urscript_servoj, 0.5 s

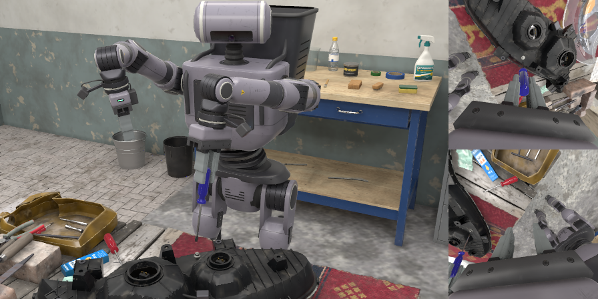R joints 120 -1 -123 35 -40 100 76, 549 -84 1195, -9 10 -99, -71 -70 0, 40. L joints 105 14 -88 34 92 -92 -88, 647 209 1162, 23 -6 -97, 91 -33 23, 19. Torso joints 430. Camera 1561 735 1655, -82 -43 -37, -45 89 -2
servoj([2.0877, -0.0093, -2.1417, 0.6039, -0.6904, 1.7391, 1.3249]) # right
rq_move(146) # right
servoj([1.8345, 0.2414, -1.5367, 0.6018, 1.6060, -1.6006, -1.5440]) # left
rq_move(204) # left
set_torso([0.430])

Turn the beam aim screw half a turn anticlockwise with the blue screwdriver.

servoj([2.0874, -0.0079, -2.1416, 0.6046, -0.6902, 1.7390, 1.3245]) # right
servoj([1.8191, 0.1396, -1.5530, 0.4219, 1.5834, -1.6033, -1.5762]) # left
rq_move(254) # left
